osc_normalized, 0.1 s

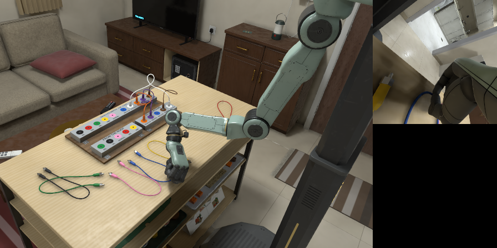R 374 288 11, 8 47 -88, -96 27 6, 0, tips 22 49 129, 25 65 130, 8 53 80, -13 49 72. Base. Camera -179 964 931, 49 -65 -58, -76 -64 9

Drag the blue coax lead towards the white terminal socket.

[0.000, 0.000, 0.044, 0.000, 0.000, 0.000, 1.00, 0.000, -0.006, 0.001, 0.000, 0.000, 0.000, 0.000, 0.007, 0.004, 0.000, 0.000, 0.000, 0.000, 0.000, 0.000]
